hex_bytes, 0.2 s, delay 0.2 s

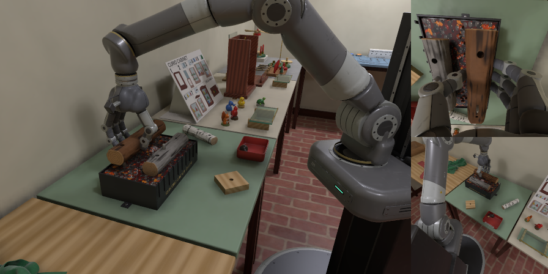R -210 395 803, 0 100 1, -94 0 34, 50, tips 0 -38 176, 30 35 178, 0 35 178, -30 35 178. Base. Camera 528, 1 43 90, 100 -2 0

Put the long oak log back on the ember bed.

8097F7872800800800C51800800800800800800800800800800800800800800800
